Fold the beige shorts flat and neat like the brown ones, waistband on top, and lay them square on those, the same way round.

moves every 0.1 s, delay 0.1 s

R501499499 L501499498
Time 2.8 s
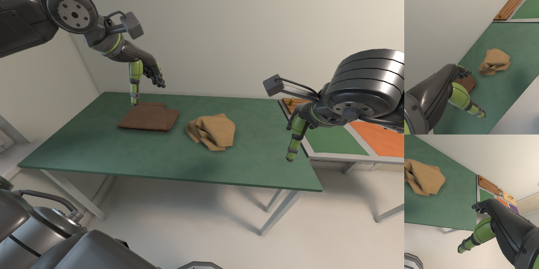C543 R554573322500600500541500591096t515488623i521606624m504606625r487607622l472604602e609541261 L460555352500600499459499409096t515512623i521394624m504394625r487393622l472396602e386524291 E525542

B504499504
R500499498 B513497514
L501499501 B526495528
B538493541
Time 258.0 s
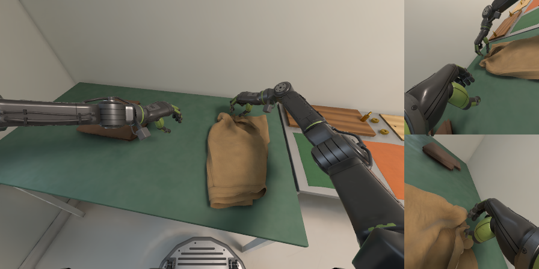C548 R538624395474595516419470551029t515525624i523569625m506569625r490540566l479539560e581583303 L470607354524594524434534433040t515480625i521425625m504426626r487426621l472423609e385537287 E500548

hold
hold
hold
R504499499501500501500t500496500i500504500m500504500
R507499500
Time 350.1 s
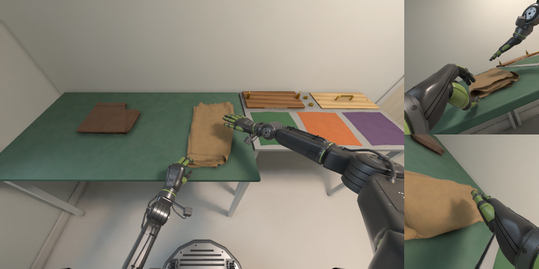C548 R539651384481595524446469578029t556604575i527644597m504653602r482645597l460622585e597587293 L484655337542558570500577436037t515479624i523427625m506428625r491460566l479461560e440633219 E500548

L498500511
L499500511
L499499510
L500499510
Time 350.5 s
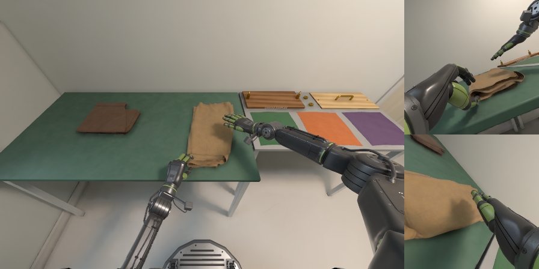C548 R539651384481595524446469578029t556604575i527644597m504653602r482645597l460622585e597587293 L484655342542558570501577436037t515479624i523427625m506428625r491460566l479461560e440634224 E500548

L500499510
L500499510
L500499511
L501499511
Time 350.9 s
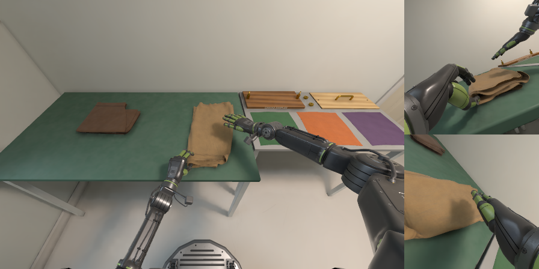C548 R539651384481595524446469578029t556604575i527644597m504653602r482645597l460622585e597587292 L484655347542558570501577436037t515479624i523427625m506428625r491460566l479461560e440634228 E500548

L501499510
L501499509
L500498508
L500498506
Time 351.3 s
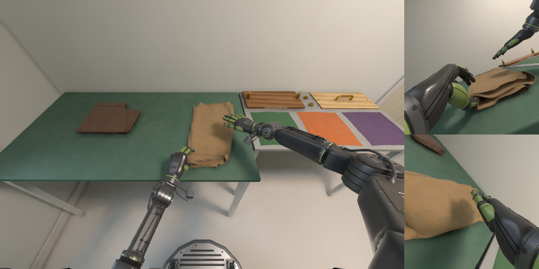C548 R539651384481595524446469578029t556604575i527644597m504653602r482645597l460622585e597587292 L485656352542558570501577436037t515479624i523427625m506428625r491460566l479461560e441635233 E500548

L500499504
hold
hold
hold
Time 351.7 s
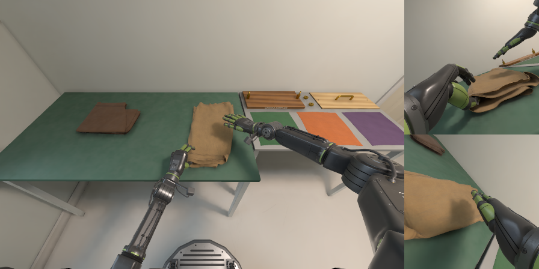C548 R539651384481595524446469578029t556604575i527644597m504653602r482645597l460622585e597587292 L485656354542558570501577436037t515479624i523427625m506428625r491460566l479461560e441635235 E500548

Lt500496500i500504500m500504500
hold
Lt500496500i500504500m500504500
Lt500496500i500504500m500504500
Li500504500m500504500
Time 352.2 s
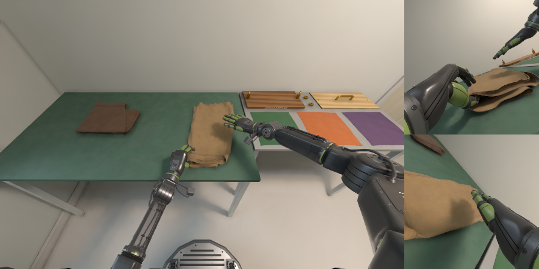C548 R539651384481595524446469578029t556604575i527644597m504653602r482645597l460622585e597587292 L485656354542558570501577436028t515475624i523432625m506432625r491460566l479461560e441635235 E500548

Lt500496500i500504500m500504500
Lt500496500i500504500m500504500
Lt500496500i500504500m500504500
Lt499496500i500505500m500504500
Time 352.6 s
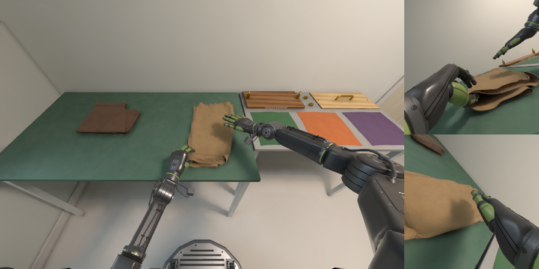C548 R539651384481595524446469578029t556604575i527644597m504653602r482645597l460622585e597587292 L485656354542558570501577436018t516470624i523437625m506437625r491460566l479461560e441635235 E500548

Lt499496500i500505500m500504500
Lt500496500i500505500m500504500
Lt500496500i500505500m500504500
Lt500496500i500505500m500504500
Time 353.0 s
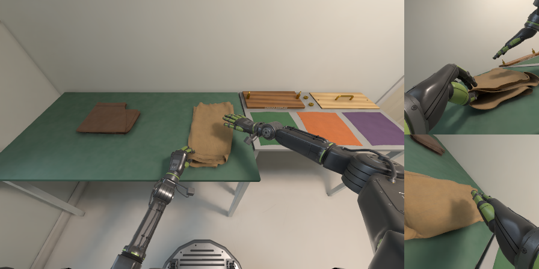C548 R539651384481595524446469578029t556604575i527644597m504653602r482645597l460622585e597587292 L485656354542558570501577436008t515466624i524443625m506442625r491460566l479461560e441635235 E500548

Lt500496500i500505500m500504500
Lt500495500i500505500m500504500
Lt500495500i500506499m500505500
Lt500494500i500506499m500505500
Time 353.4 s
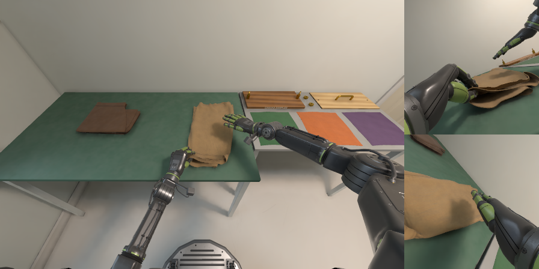C548 R539651384481595524446469578029t556604575i527644597m504653602r482645597l460622585e597587292 L485656354542558570501577436000t515463625i524448626m506447626r491460566l479461560e441635235 E500548

Lm500506499
Lt500490497i498505498m500504498
Lt502477491i496510496m499510494r499499498l500499498
Lt504466484i494515493m498515491r500500497l501500497
Lt505463482i494516492m498516490r500500497l501500497
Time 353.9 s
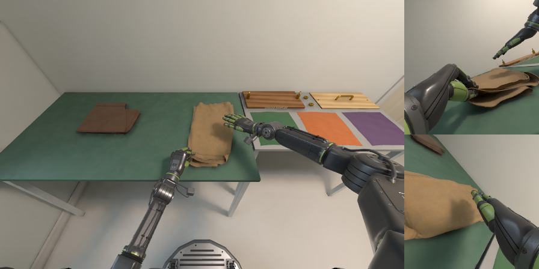C548 R539651384481595524446469578029t556604575i527644597m504653602r482645597l460622585e597587292 L485656354542558570501577436000t514463626i524451625m506449626r490460565l479461559e441635235 E500548

Li494515493r500500497l501500497
Lr500500497
Lr500500497l500500498
Lr500500497l500500498
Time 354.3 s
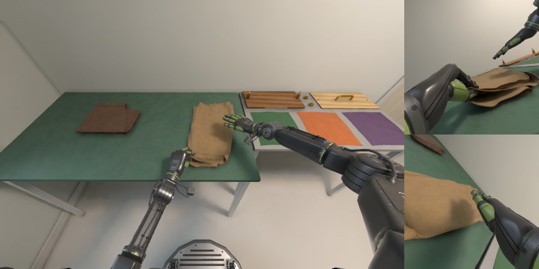C548 R539651384481595524446469578029t556604575i527644597m504653602r482645597l460622585e597587292 L485656354542558570501577436000t514461625i524451625m507449626r490460561l479461555e441635235 E500548

Ll500500498
Lr500499498l500499498
hold
Lr499499498l500499499
Lr499499499l500499499
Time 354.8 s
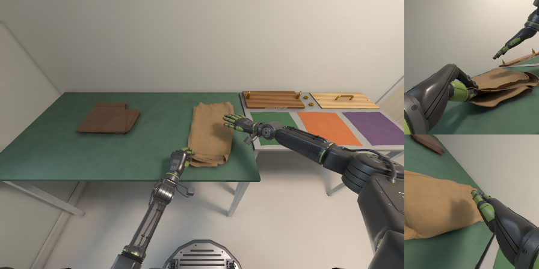C548 R539651384481595524446469578029t556604575i527644597m504653602r482645597l460622585e597587292 L485656354542558570501577436000t513461625i524451625m507449626r490459557l479459552e441635235 E500548

hold
Lr500498499l500499499
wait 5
L498499499
L497499499
L495499498
L493499497
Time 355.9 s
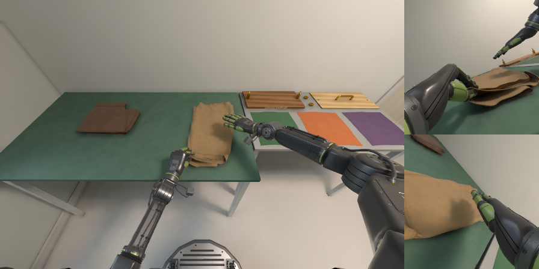C548 R539651384481595524446469578029t556604575i527644597m504653602r482645597l460622585e597587292 L484656354542558570501577436000t513461625i524451625m507449626r490457556l478458551e440635235 E500548

L492499497
L492499497
L492499496
L492499496
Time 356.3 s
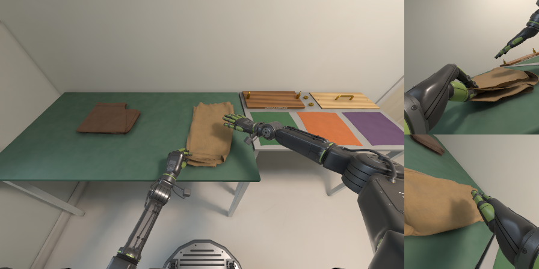C548 R539651384481595524446469578029t556604575i527644597m504653602r482645597l460622585e597587292 L481656353542558570501577436000t513461625i524451625m507449626r490457556l478458551e438634234 E500548

L491499497
L491499497
L492499497
L492499496
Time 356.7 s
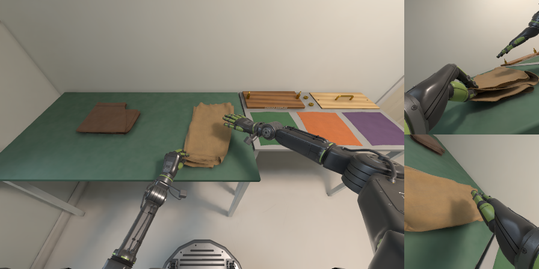C548 R539651384481595524446469578029t556604575i527644597m504653602r482645597l460622585e597587292 L478656352542558570501577436000t513461625i524451625m507449626r490457556l478458551e435634233 E500548

L492499496
L493499497500501500500
L494499498
L496499498500500500500
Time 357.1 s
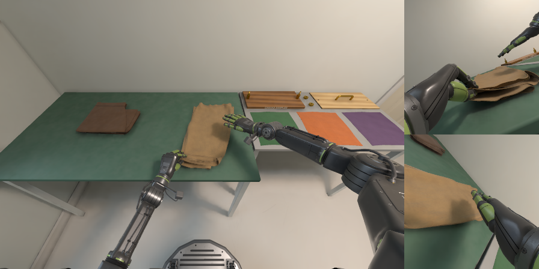C548 R539651384481595524446469578029t556604575i527644597m504653602r482645597l460622585e597587292 L475656351542558570500577436000t513461625i524451625m507449626r490457556l478458551e432634232 E500548

hold
hold
L499498499
hold
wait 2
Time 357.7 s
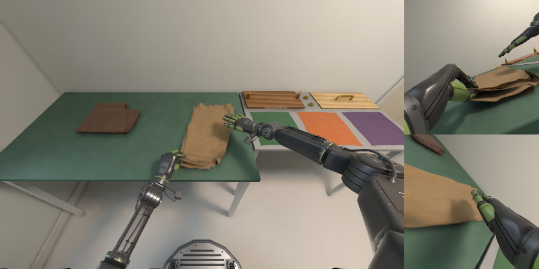C548 R539651384481595524446469578029t556604575i527644597m504653602r482645597l460622585e597587292 L474656350542558570500577436000t513461625i524451625m507449626r490457556l478458551e431634232 E500548

L499498499500500498500
L498496499499500496500
L496495498499500494500
L496494498499500492500
L495493498498499490500
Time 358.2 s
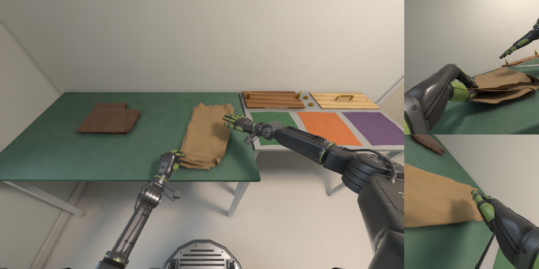C548 R539651384481595524446469578029t556604575i527644597m504653602r482645597l460622585e597587292 L474655350545556569504576435000t513461625i524451625m507449626r490457556l478458551e430634232 E500548

L494493498498499489500
L494493497499500489500
L495493497499500489500
L495493497498499489500
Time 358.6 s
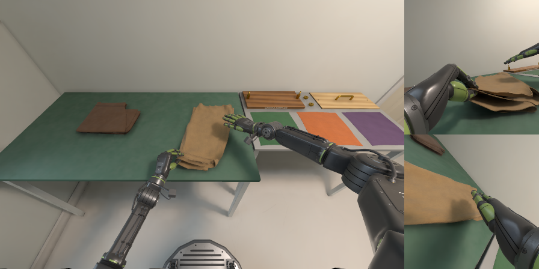C548 R539651384481595524446469578029t556604575i527644597m504653602r482645597l460622585e597587292 L472652350553550568517573433000t513461625i524451625m507449626r490457556l478458551e429633231 E500548

L494494497498499489500
L494494497498500489500
L494494498498500489500
L495495498498499489500
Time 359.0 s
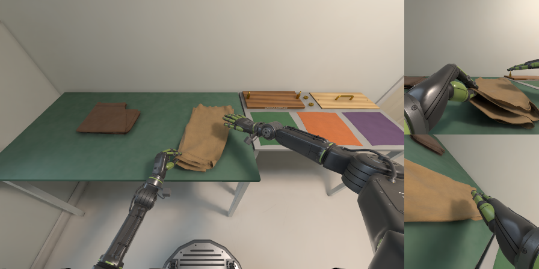C548 R539651384481595524446469578029t556604575i527644597m504653602r482645597l460622585e597587292 L470649349561543567529567431000t514461625i524451625m507449626r490457556l478458551e428633230 E500548

L494495497498498489500
L494495497498498489500
L494495497499499489500
L494495497499499489500
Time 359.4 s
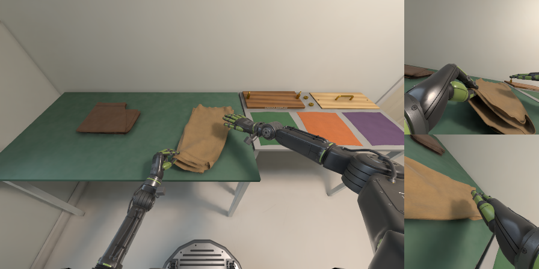C548 R539651384481595524446469578029t556604575i527644597m504653602r482645597l460622585e597587292 L468647348566534567541559430000t514461625i524451625m507449626r490457556l478458551e428633228 E500548

L494496497498498489500
L494495497498498489500
L493496497498499489500
L493496497498499489500
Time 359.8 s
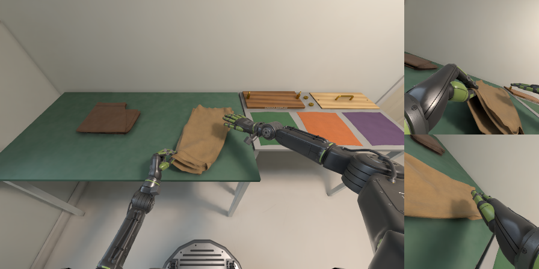C548 R539651384481595524446469578029t556604575i527644597m504653602r482645597l460622585e597587292 L466645347569525568552549430000t514461625i524451625m507450626r490457556l478458551e429633227 E500548

L493496497498498489500e505500496
L493496497498498489500e506500496
L494497497498499489500e503500496
L493497497498499489500
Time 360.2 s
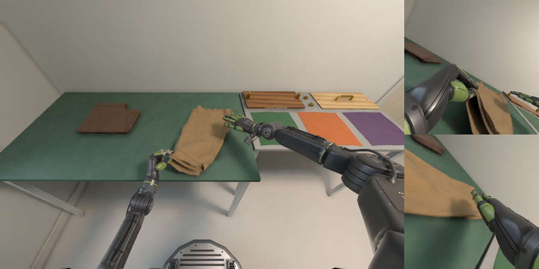C548 R539651384481595524446469578029t556604575i527644597m504653602r482645597l460622585e597587292 L463644347571515569561537430000t514461625i524451625m507449626r490457556l478458551e431633225 E500548

L493497497498499489500
L494497497498499490500i495517492
L494497497498498491500
L495498497499499493500
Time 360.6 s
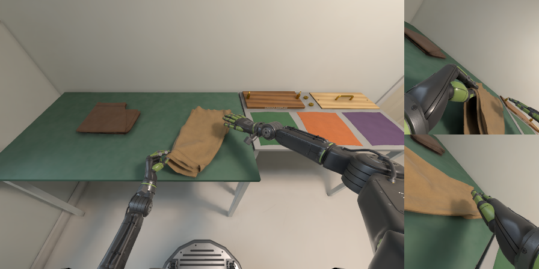C548 R539651384481595524446469578029t556604575i527644597m504653602r482645597l460622585e597587292 L460642346571506570567525430000t514461625i523451625m507449626r490457556l478458551e431633224 E500548

L497498497499500496500
L498499498499500498500
L498499499
hold
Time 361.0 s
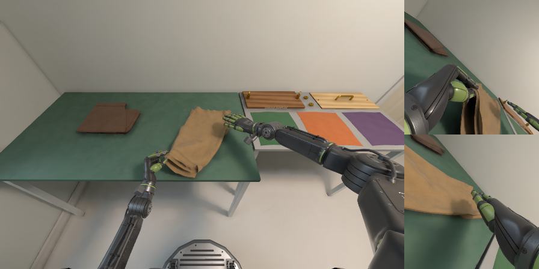C548 R539651384481595524446469578029t556604575i527644597m504653602r482645597l460622585e597587292 L459642345571502571569518430000t513461625i523451625m507449626r490457556l478458551e431633223 E500548

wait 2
Ri500501498
Rt510492504i500497504m501498502r500498502
Rt523467520i499485515m501487511r501479516l501494506
Rt514438538i498474522m502475519r504427519l506458520
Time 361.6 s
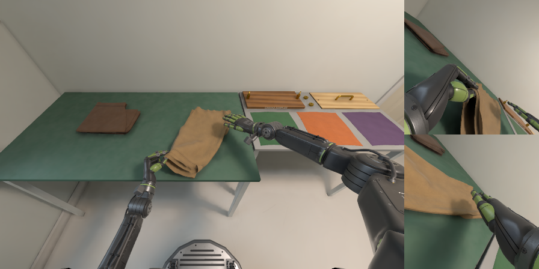C548 R539651384481595524446469578031t558602576i527643597m504653602r482644598l460622585e597587292 L459642345571502571569518430000t513461625i523451625m507449626r490457556l478458551e431633223 E500548

Rt479416544i497468522m502465518r507403483l516425501
Rt441416529m501467512r506428453l517430468
Rt450450512m500480504r503472456l505462460
Rt474473498r501496481l506493475
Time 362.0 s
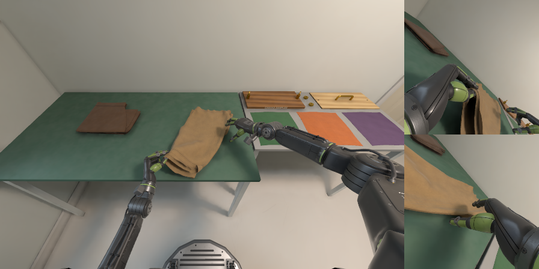C548 R539651384481595524446469578082t548515625i524609623m506615624r489544589l472546587e597587292 L459642345571502571569518430000t513461625i523451625m507449626r490457556l478458551e431633223 E500548

Rt488490497i500499501m500498500r500499493l504500492
Rr500500495l502500496
Rr500500497
hold
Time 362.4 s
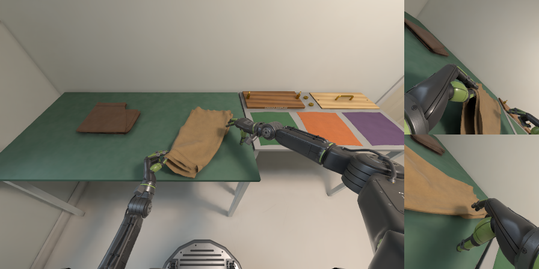C548 R539651384481595524446469578096t517489623i524607624m506607625r490540567l479539561e597587292 L459642345571502571569518430000t513461625i523451625m507449626r490457556l478458551e431633223 E500548

hold
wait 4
Re500490505
Re500482509
Re499481510
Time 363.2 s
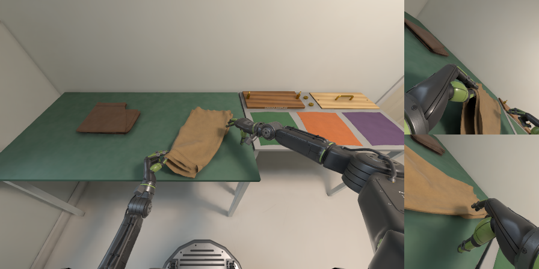C548 R538651384481595524446469578096t515488623i524606624m506607625r490540566l479539560e597585293 L459642345571502571569518430000t513461625i523451625m507449626r490457556l478458551e431633223 E500548

Re498484508
Re497486508
Re497487507
Re497490506
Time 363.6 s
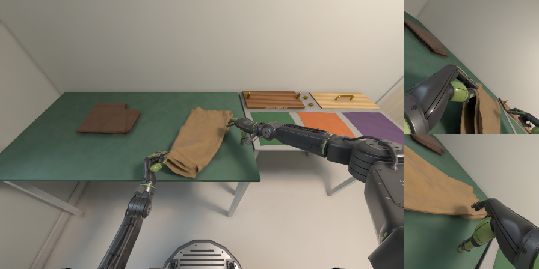C548 R539651384481595525446469578096t515488623i524606624m506607625r490540566l479539560e596577297 L459642345571502571569518430000t513461625i523451625m507449626r490457556l478458551e431633223 E500548

hold
Re498494502
hold
Re498496502
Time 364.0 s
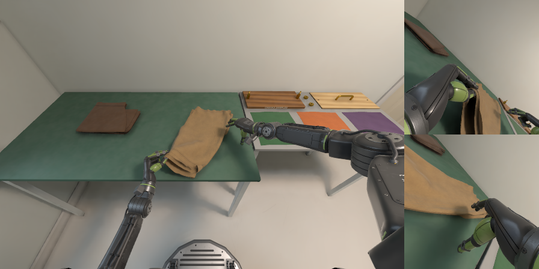C548 R538651384481595524446469578096t515488623i524606624m506607625r490540566l479539560e595574299 L459642345571502571569518430000t513461625i523451625m507449626r490457556l478458551e431633223 E500548

hold
R498497496501501501500t500517501i500485501m500488500
R496494490502502502500e502484502
R492491483503504503500t500514500i500488500m500488500e503478503
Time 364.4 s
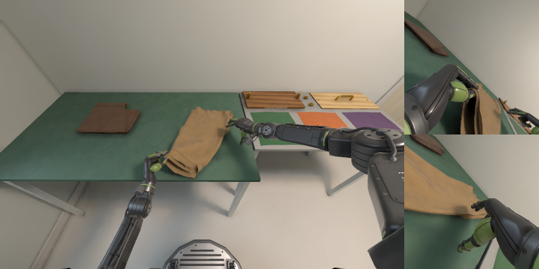C548 R538651384481595525446469578094t515493624i524601625m506603625r490540566l479539560e595572299 L459642345571502571569518430000t513461625i523451625m507449626r490457556l478458551e431633222 E500548

R489489475503505505500t499513500i500489500m500488500e503476503
R487489469504507506500t499515500i500488500m500488500e503478501
R484487467505508507500t500513500i500488500m500488500e506487497
R482489465505508507500t500504500i500490500m500488500e511501492
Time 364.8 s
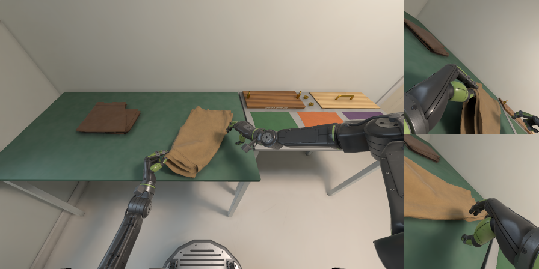C548 R534647374477592532455461580056t515513624i524583625m506586625r490540566l479539560e597561300 L459642345571502571569518430000t513461625i523451625m507449626r490457556l478458551e431633222 E500548

R481491464505508507500t500502500i500495500m500494500e514514488
R481493464505508508500t500502500i500496500m500495500e512523487
R481494466506508508500t500499500i500499500m500499500e505525491
R479498466506508507500t501505499i500496499m500496499r500500499l500501499e498525496
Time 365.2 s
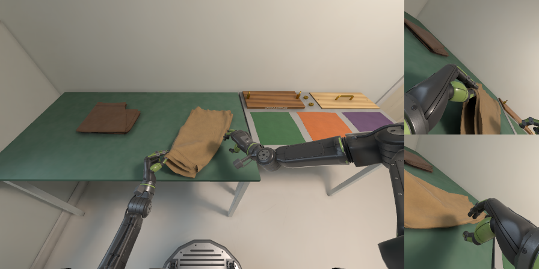C548 R526643359471586542470451582040t515519624i524574625m506575625r490540566l479539560e602566296 L459642345571502571569518430000t513461625i523451625m507449626r490457556l478458551e431633223 E500548

R477499466507507506500t500499500i500499500m501500500r500501500l500501500e495532495
R476501465507506505500t500506499i500497499m500497499r500500499l500500499e492537494
R476502464507507504500t500498500i500501500m500501500r500500501l501500500
R476501465507507504500t500504500i500499500m500498500r500500499
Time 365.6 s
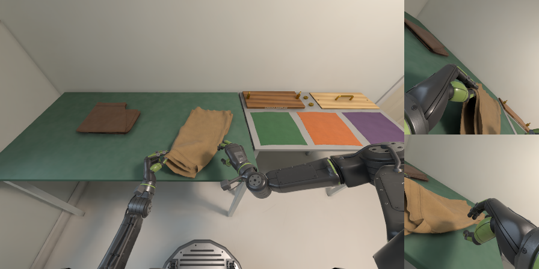C548 R517642344469579553485441579035t515522624i524571625m506573625r490540566l478539559e600579293 L459642345571502571569518430000t513461625i523451625m507449626r490457556l478458551e431633223 E500548

R475502465507507505500t500498501i500502501m500500501r500500501l500500501
R474504467508507505500
R473504469508507505500
R472505472507506504500
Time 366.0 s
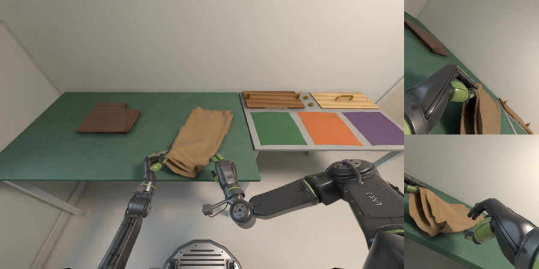C548 R506643330470570565498432573035t515522624i524572626m506572625r490540566l479539560e590595292 L459642346571502571569518430000t513461625i523451625m507449626r490457556l478458551e431633223 E500548

R472508476506504503500e469535485
R474512480505503502500e471531483
R476517483504502502500e474529480
R479517488503502501500e479525480
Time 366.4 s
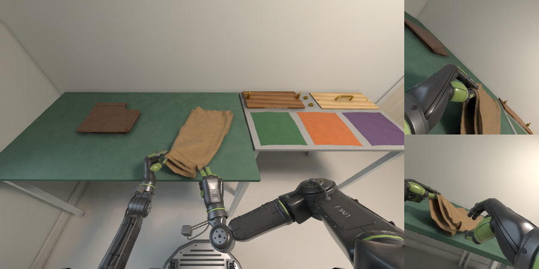C548 R494647320472563573506426567036t515521625i524572626m506572625r490540567l478539560e576611287 L459642346571502571569518430000t513461625i523451625m507449626r490457556l478458551e432633223 E500548

R485514492502501501500
R491509495
R496504497501500500500
hold
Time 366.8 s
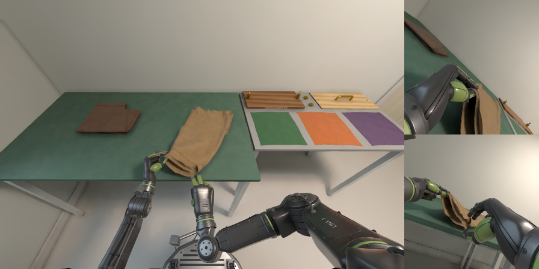C548 R487653316473560575509424564036t515521625i524572626m506572625r490540567l478539560e569618281 L459642346571502571569518430000t513461625i523451625m507449626r490457556l478458551e432633223 E500548

hold
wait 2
R501499500
R502500500
hold
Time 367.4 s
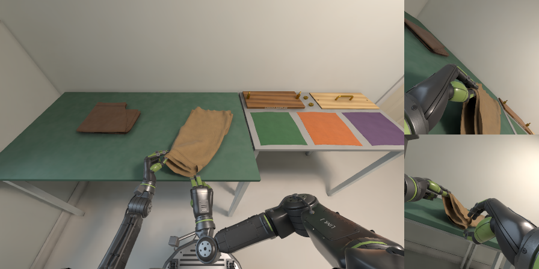C548 R487653316473559576509423563036t515521625i524572626m506572625r490540567l478539560e568619281 L459642346571502571569518430000t513461625i523451625m507449626r490457556l478458551e432633223 E500548

hold
R500499499
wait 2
R500499499e503503493
Re508510480
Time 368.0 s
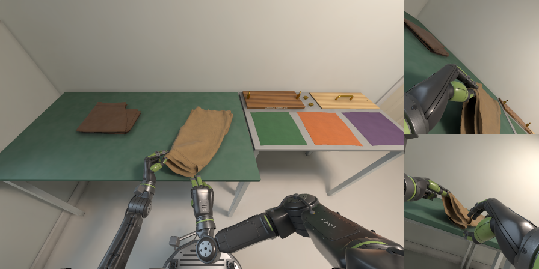C548 R487653316473559576509423563036t515521625i524572626m506572625r490540567l478539560e568619280 L459642346571502571569518430000t513461625i523451625m507449626r490457556l478458551e432633223 E500548

Re511515470
Re510516467
R500499499e508515465
Re505513465
